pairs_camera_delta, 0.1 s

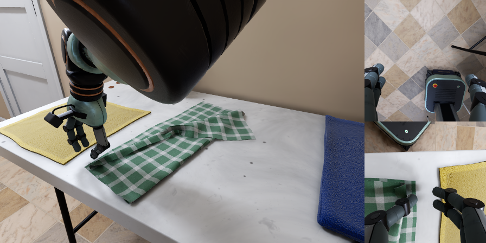R -219 62 534, -23 79 57, -83 -46 31, 24, tips 0 -21 145, 12 20 147, -12 20 147. L -820 2 601, 1 88 47, 97 -13 22, 126, tips 0 75 145, 12 -74 147, -12 -74 147. Camera 1078, -2 -88 -47

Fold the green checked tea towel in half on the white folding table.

R: position x=+6 y=-24 z=-10 rotation rx=-1.3 ry=+0.4 rz=-1.9 grip=+5 thumb thumb_x=+0 thumb_y=-2 thumb_z=+0 index index_x=+0 index_y=+3 index_z=+0 middle middle_x=+0 middle_y=+2 middle_z=+0 | L: position x=+0 y=+0 z=+0
